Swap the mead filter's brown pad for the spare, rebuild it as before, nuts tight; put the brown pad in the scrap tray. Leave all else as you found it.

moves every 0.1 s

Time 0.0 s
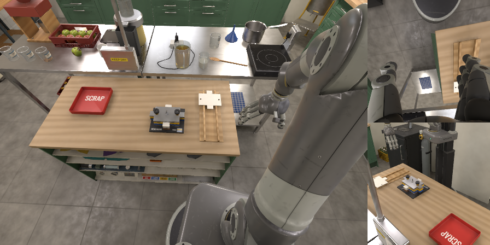C557 R590661360500600500403500526152t500408676i530590678m500590678r470590678e554528293

hold
B500500502
B500500506
B500500513
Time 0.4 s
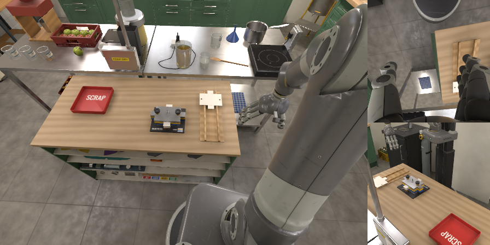C557 R590661360500600500403500526152t500408676i530590678m500590678r470590678e554528293

B500500520
B500500526
R499500500 B500500532
B500500537
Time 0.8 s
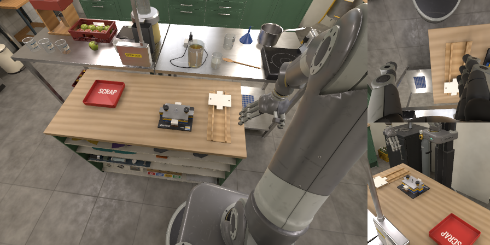C557 R590661360500600500403500526152t500408676i530590678m500590678r470590678e555528293

B500500543
B500500548
B500500553
B500500558
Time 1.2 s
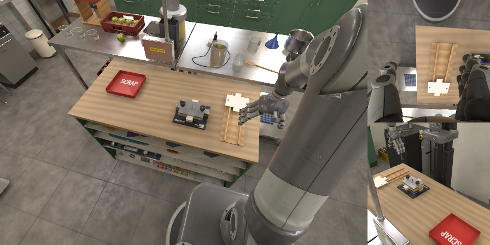C557 R590661360500600500403500526152t500408676i530590678m500590678r470590678e555528293

R499500500 B500500563
B500500567
B500500570
B500500573
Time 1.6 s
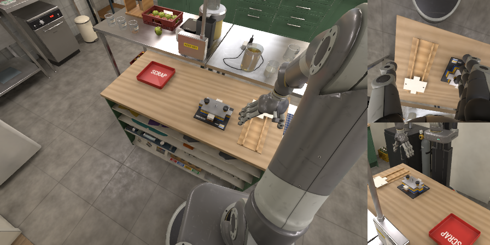C557 R589661360500600500403500526152t500408676i530590678m500590678r470590678e556528293

B500500576
B500500578
B500500580
B500500582
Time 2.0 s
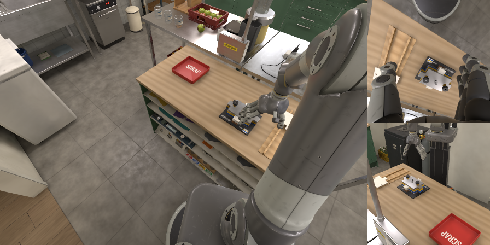C557 R589661360500600500403500526152t500408676i530590678m500590678r470590678e556528293

B500500583
B500500583
B500500583
B500500582
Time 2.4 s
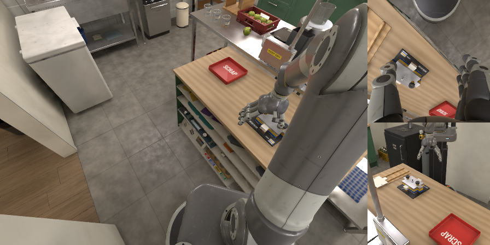C557 R589661360500600500403500526152t500408676i530590678m500590678r470590678e554528293

B500500581
B500500579
B500500577
B500500575
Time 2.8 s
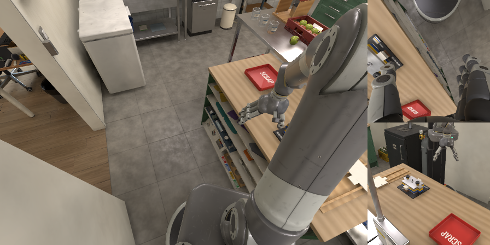C557 R589661360500600500403500526152t500408676i530590678m500590678r470590678e556528293

B500500572
B500500568
B500500565
B500500561
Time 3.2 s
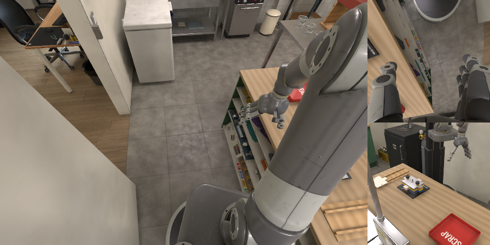C557 R589661360500600500403500526152t500408676i530590678m500590678r470590678e555528293

B500500556
B500500551
B500500545
R501500500 B500500540
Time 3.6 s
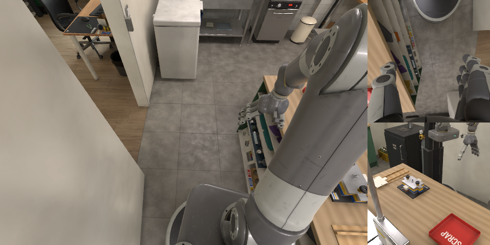C557 R590661360500600500403500526152t500408676i530590678m500590678r470590678e555528293

B500500535
B500500529
B500500522
B500500516
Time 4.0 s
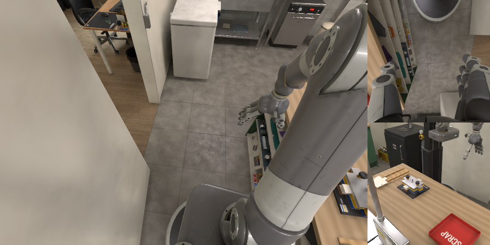C557 R590661360500600500403500526152t500408676i530590678m500590678r470590678e554528293

R501500499 B500500510
hold
B505500500
B515500500
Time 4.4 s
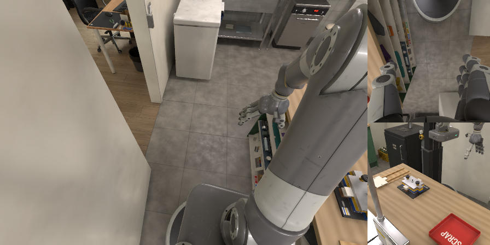C557 R590660361500600500403500526152t500408676i530590678m500590678r470590678e554528294

R501500502 B525500500
B534500500
B543500500
B551500501
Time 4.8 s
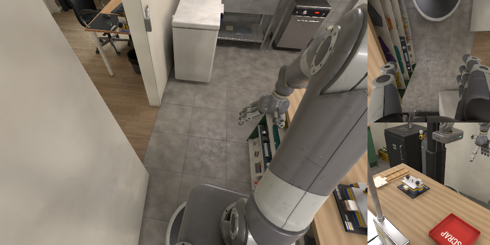C557 R590660361500600500403500526152t500408676i530590678m500590678r470590678e553528291

B557500501
B561500501
B564500500
B566500501
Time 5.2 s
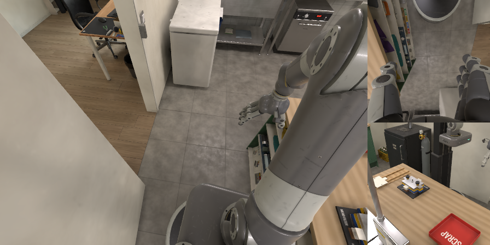C557 R590661360500600500403500526152t500408676i530590678m500590678r470590678e553528290

B566500501
B564500501
B561500500
B556500501
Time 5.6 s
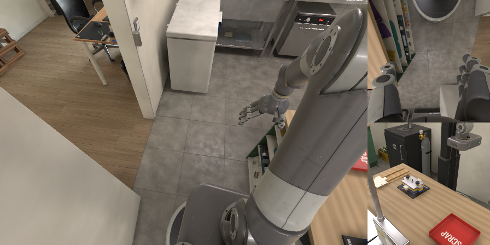C557 R590661360500600500403500526152t500408676i530590678m500590678r470590678e554528293

B549500501
B542500501
B534500500
B524500500
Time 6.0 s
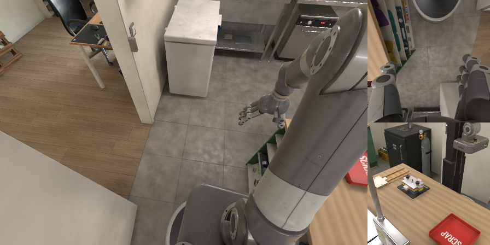C557 R590661360500600500403500526152t500408676i530590678m500590678r470590678e554528292

B514500500
B505500499
B500500495
B500500488
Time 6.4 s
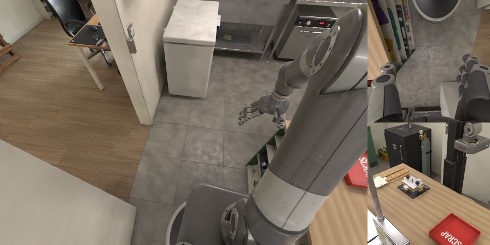C557 R590661360500600500403500526152t500408676i530590678m500590678r470590678e554528294

B501500479
B502500471
B502500465
R501500499 B502500459
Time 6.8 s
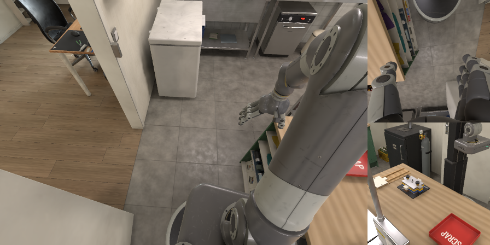C557 R590661360500600500403500526152t500408676i530590678m500590678r470590678e553528294

B502500452
B503500445
R501500500 B503500440
B503500435
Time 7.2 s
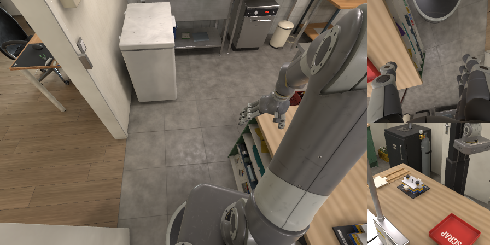C557 R590661360500600500403500526152t500408676i530590678m500590678r470590678e553528293

B504500431
B504500427
B504500424
B504500422
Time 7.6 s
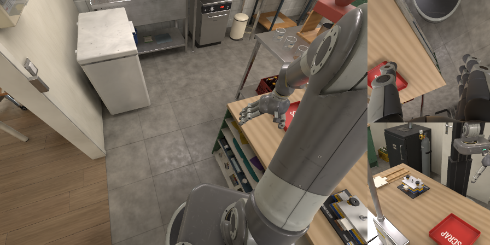C557 R590661360500600500403500526152t500408676i530590678m500590678r470590678e554528293

B504500421
B504500419
B505500418
B505500419
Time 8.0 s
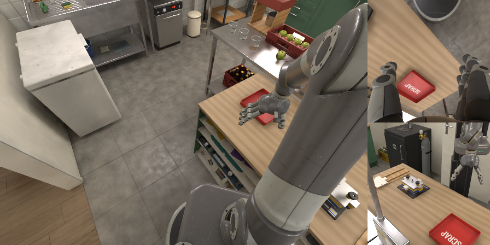C557 R590661360500600500403500526152t500408676i530590678m500590678r470590678e552528294

B504500421
B504500422
B504500425
B504500428
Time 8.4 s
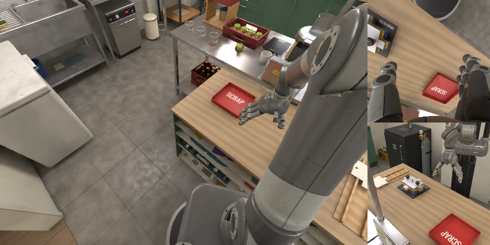C557 R590661360500600500403500526152t500408676i530590678m500590678r470590678e554528293

B504500432
B503500437
B503500442
B503500448
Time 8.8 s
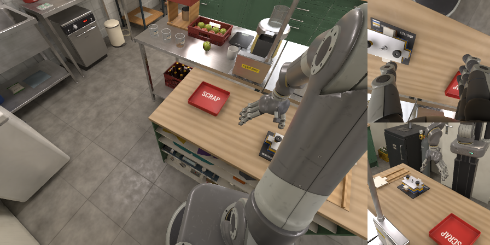C557 R590661360500600500403500526152t500408676i530590678m500590678r470590678e553528294

B503500454
B502500461
B502500468
R499500500 B501500476
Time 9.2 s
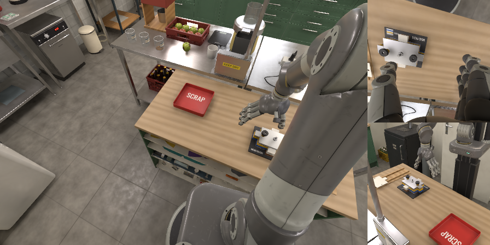C557 R590661360500600500403500526152t500408676i530590678m500590678r470590678e554528294

B501500483
R498500500 B501500490
hold
hold
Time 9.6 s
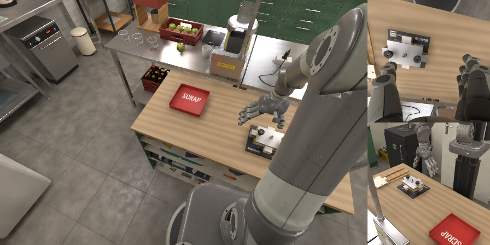C557 R590661360500600500403500526152t500408676i530590678m500590678r470590678e554528293

hold
R502500499500507500500t500506500i500494500m500494500r500494500 B500500500
R504500499500516500500t500512500i500488500m500488500r500488500
R507500499500529500500i500489500m500489500r500489500
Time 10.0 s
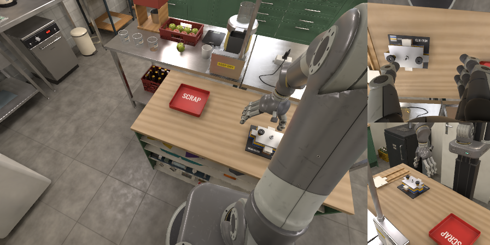C557 R591661360500600500409500543142t500416677i530581679m500581679r470581679e554528294

R510500498500541500500t500509499i500490499m500490499r500490499
R512500497500549500500t500507499i500490499m500490499r500490499
R513500497500552500500t500507500i500489500m500489500r500489500
R513500498500552500500t500507500i500488500m500488500r500488500
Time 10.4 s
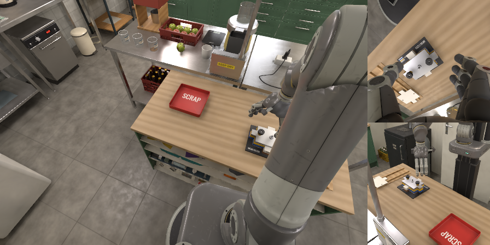C557 R596661359500600500464500593120t500425676i530568678m500568678r470568678e552529296

R513500498500553500500t500507500i500488500m500488500r500487500e491504510
R513500497500553500500t500508500i500488500m500488500r500488500e490505511
R513499497500553500500t500508499i500488500m500488500r500488500e491505510
R513500497500553500500t500509499i500488500m500488500r500488500
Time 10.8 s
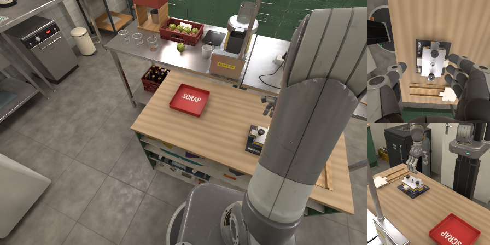C557 R602661358500600500545500589097t500433676i530554678m500554678r470553678e548532301

R513500498500553500500t500510500i500488500m500488500r500488500
R513500497500552500500t500511500i500488500m500488500r500488500
R513500497500553499500t500511500i500488500m500488500r500488500
R513500497500553499500t500511500i500488500m500488500r500488500e486512517
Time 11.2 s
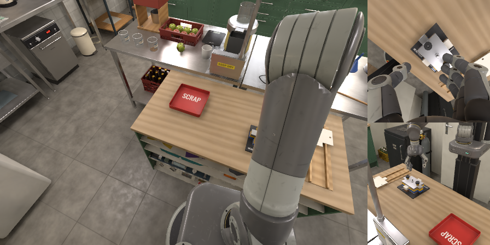C557 R607661356500600500593500537075t500443676i530541678m500541678r470541678e544535306

R513500498500553500500t500511500i500495500m500495500r500495500e486514519
R513500498500553500500t500512500i500495500m500495500r500495500e488515519
R513500497500552500500t500512500i500496500m500496500r500496500e488516520
R513500497500553500500t500512500
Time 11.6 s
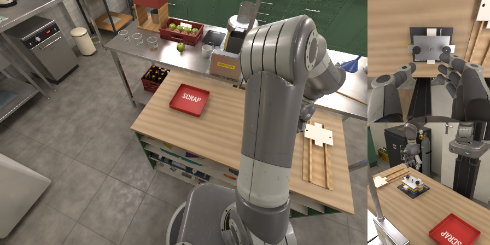C557 R614661355500600500586500448052t500458676i530533678m500533678r470533678e538542315

R513500498500553500500t500502500i500498500m500498500r500498500
R513500497500553500500t500511498i500493499m500493499r500494499
R513500497500553500500t500502500i500499500m500499500r500499500
R513500497500552499500t500512498i500495499m500495499r500495499
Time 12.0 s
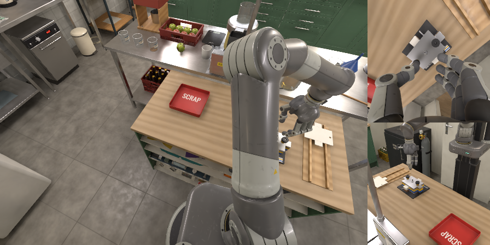C557 R619661354499600500529500404041t500465675i530529678m500529678r470529678e534552325

R513501497500552499500t500501500i500503500m500503500r500503500
R513501497500553500500
R514500497500553500500t500498501e497534522
R514500498500553500500e499536521
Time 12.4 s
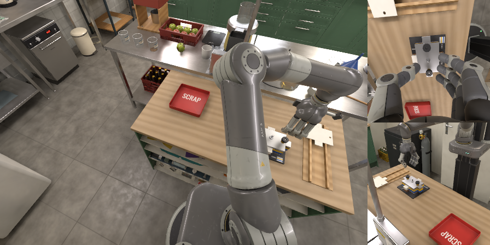C557 R626661353500600500441500419041t500467675i530531678m500531678r470531678e532565334

R512502498500552500500
R512509497500549500500
R512517497501544500500
R508524498501531500500
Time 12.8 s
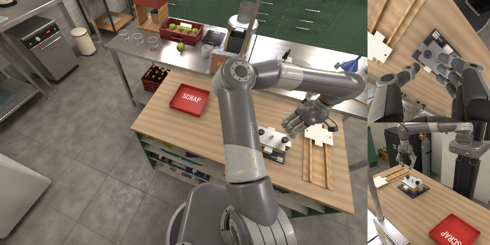C557 R631666352500600500403500477042t500466676i530531678m500531678r470532678e533581342

R504525499500517500500
R501520499500507500500
R500513500
R500507500
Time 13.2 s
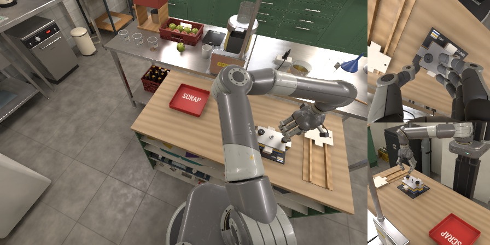C557 R632674352500600500401500488042t500466676i530531678m500531678r470532678e534589345

R500502500
hold
hold
hold
R500505500
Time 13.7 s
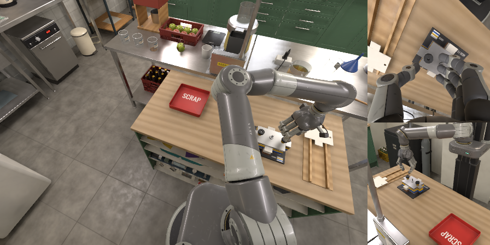C557 R632674352500600500401500487042t500466676i530531678m500531678r470532678e534590345

R500511500
R501519500
R501525500
R501523499
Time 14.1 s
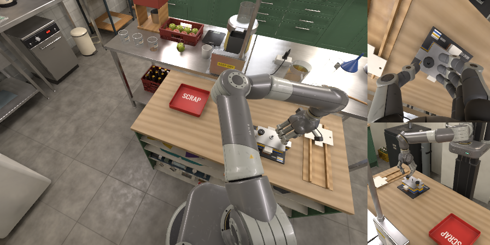C557 R632683352500600500401500487042t500466676i530531678m500531678r470532678e535594346

R501518499
R500514500
R500512500
hold
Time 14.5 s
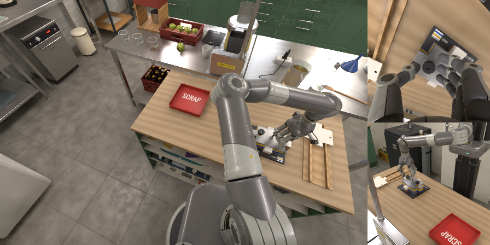C557 R632689352500600500401500487042t500466676i530531678m500531678r470531678e536599347

R500501500
hold
hold
Rt500508500i500493500m500493500r500493500
Rt500503499i500499500m500499500r500499500
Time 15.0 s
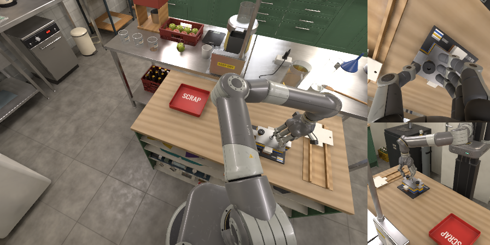C557 R632689352500600500401500487036t500469676i530529678m500529678r470529678e536599347

Rt500512497i500495499m500495499r500495499
Rt500522492i500489497m500489497r500489497
R500500500499498500500t500503501i500496501m500496501r500497501
R500500500499496500500t500495501i500498501m500503501r500498501
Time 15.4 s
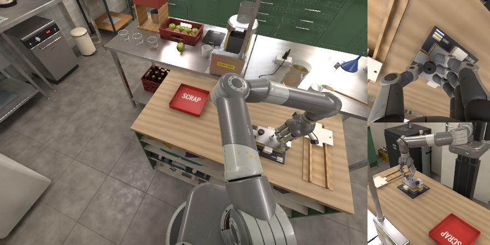C557 R632689352500600500401500486027t500476674i530522676m500527677r470522676e536599347

R498500499500492500500t500499500i500503501m500499500r500503501
R499501500500487500500t500513496i500496499m500494498r500495499
R500500500500478500500t500524491i500490496m500488496r500490496e502493499
R500500501500469500500t500528489i500487496m500485496r500487496
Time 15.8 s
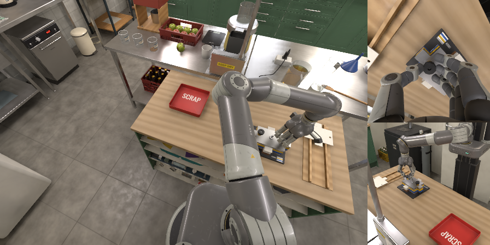C557 R632690352500600500409500459027t500477674i530517675m500527678r470517675e536597347

R498500500500458500500t500525489i500491497m500484495r500491497
R497499499500450500500t500524490i500494499m500481495r500494499
R497499498500447500500t500521491i500498500m500481495r500498500
R497500498500446500500t500519493i500501501m500483496r500501501
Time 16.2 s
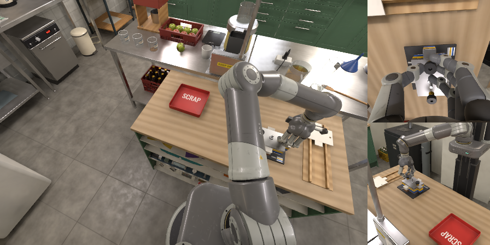C557 R632690352500600500462500408026t500478674i530510674m500528678r470510674e540586344

R497500497500445500500t500515494i500503501m500486496r500503501
R498499497500445500500t500513496i500504502m500488498r500504502e511474489
R498500497500446500500t500511497i500505502m500489498r500505502
R499500497500446500500t500509497m500488497
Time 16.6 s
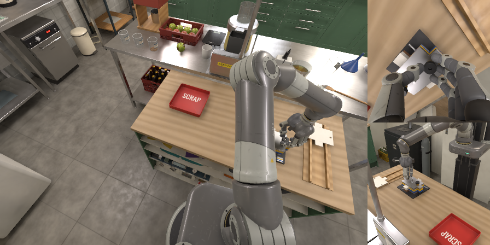C557 R632689352500600500543500410027t500477675i530515676m500528678r470515676e545574339

R500500496500446500500t500508498i500503501m500490498r500504501
R500500497500446500500t500507498i500503501m500492498
R500500497500446500500t500506498m500491498r500503501
R501501497500446500500e518481486
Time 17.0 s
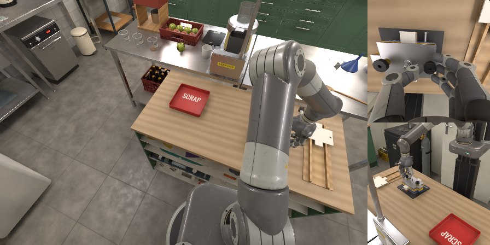C557 R631689352500600501596500471028t500476676i530518677m500528678r470518677e553562333

R501501497500446500500i500502500
R501500498499446500500i500501500m500492498
R502501498499445500500t500508498
R502501498500446500500t500509497i500499500m500491498r500499500
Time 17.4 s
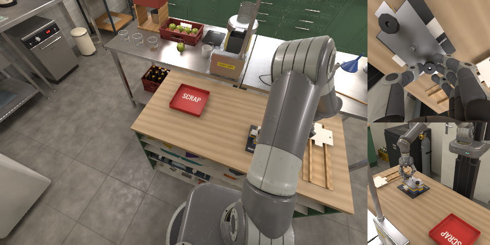C557 R632689352500600500585500552028t500476676i530519677m500527678r470519677e562555326

R502500499500446500500
R502501499500446500500t500510496i500498499m500489497r500498499e518490485
R502501499500446500500t500510497
R502500500500446500500t500509497i500499500m500490497r500499500
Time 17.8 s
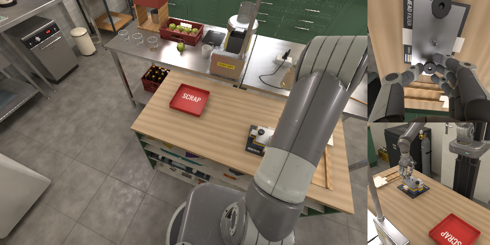C557 R632689351500600500519500598027t500477675i530517676m500527678r470517676e570550319

R502500500500446500500t500509497m500489497
R501501501500446500500e516495487
R501501501500447500500
R500501501500447500500
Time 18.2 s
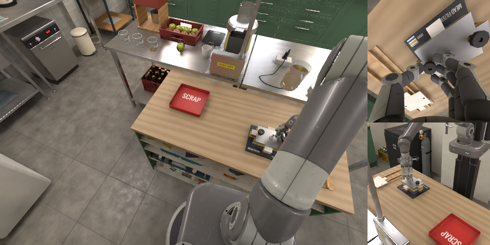C557 R632689351500600500449500586027t500477675i530517677m500527678r470517677e578547312

R500501501500446500500
R500501501499446500500t500508498m500490498r500501500
R499501501499446500500i500501500e514499489
R499501501500446501500t500507498
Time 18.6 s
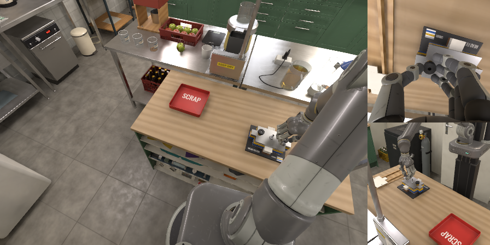C557 R632689352500600500400501509028t500476676i530517677m500527678r470518677e585546306

R499501500500447501500m500491498
R498501500500449500500m500492498
R498501500500458500500t500507498r500501500
R498501499500470500500e518503484
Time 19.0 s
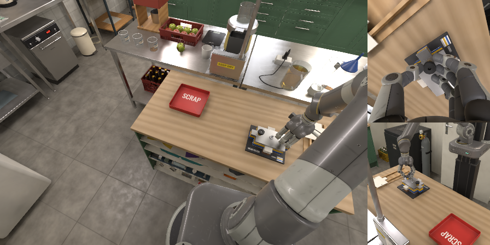C557 R633689352501600500418501443028t500476676i530518677m500527679r470518677e591546300

R498501499500484500500
hold
hold
Rt500506498m500494498e505501498
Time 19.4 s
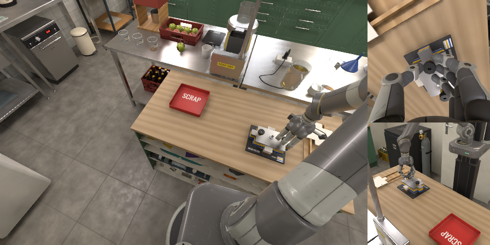C557 R632688352501600500424501435028t500476676i530518677m500527679r470519677e595546297

Rt500502499m500498499
R499502499500503501500t500499500i500501500m500501500r500501500e505502497
R498501499499506501500t500498500i500503500m500502500r500502500e505502497
R499501499499511500500t500497500i500504500m500504500r500504500e504502497
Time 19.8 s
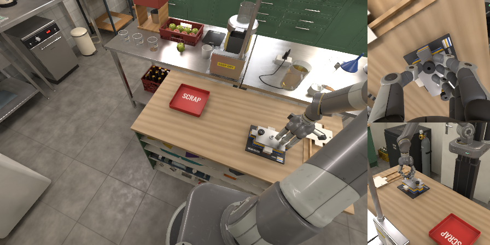C557 R632689352500600500420500440032t500473676i530519677m500528678r470520677e597547296

R500501499500517500500t500496500i500505500m500505500r500505500
R499499499500527500500t500492500i500510501m500505500r500510501
R500497500500536500500i500509501m500501500
R500497500500546500500t500496500i500507501r500507501
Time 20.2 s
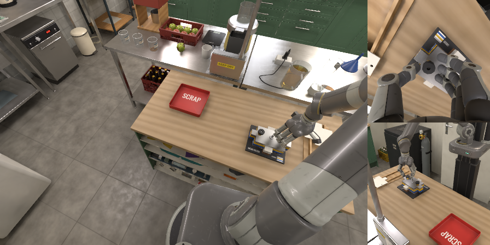C557 R632688352500600500401500483043t500467676i530529677m500533679r470529678e595546297

R500498499500553500500
R500498499500556500500
R500499500500557500500i500501500
R500500500500557500500
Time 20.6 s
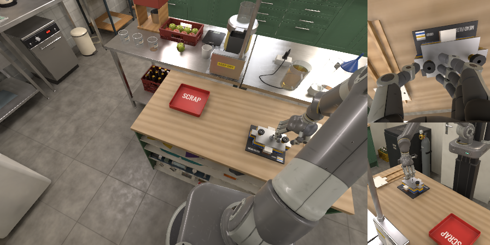C557 R632688351500600500424500565043t500466676i530531678m500532678r470531678e589545302

R500500500500557500500
R499500500500556500500
R499500500500556500500
R500500499499556500500
